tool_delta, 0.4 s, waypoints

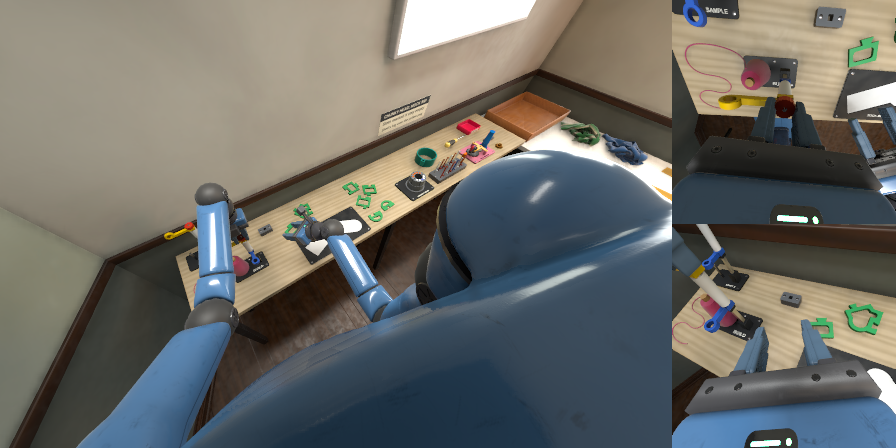R -176 737 465, -74 57 36, 44 0 90, 47. L -336 684 402, 0 100 1, 89 0 45, 26. Base. Camera 895, 0 83 56, 100 0 0

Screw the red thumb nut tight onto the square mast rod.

R500500500 L498499500501499501512 B500500500
